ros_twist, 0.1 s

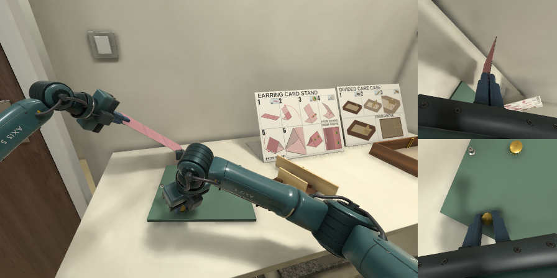R 491 63 27, 31 23 -92, 58 -81 -1, 20. L 686 260 216, 75 -36 -56, 27 -61 75, 1. Base. Camera 121 -3 420, 90 -3 -44, -3 -100 0

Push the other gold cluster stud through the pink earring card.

right_twist: {linear: {x: 0.004, y: -0.001, z: 0.030}, angular: {x: 0.00, y: 0.00, z: 0.00}}
right_gripper: {position: 0.016}
left_twist: {linear: {x: 0.000, y: 0.000, z: 0.000}, angular: {x: 0.00, y: 0.00, z: 0.00}}
left_gripper: {position: 0.000}
cmd_vel: {linear: {x: 0.000, y: 0.000}, angular: {z: 0.00}}
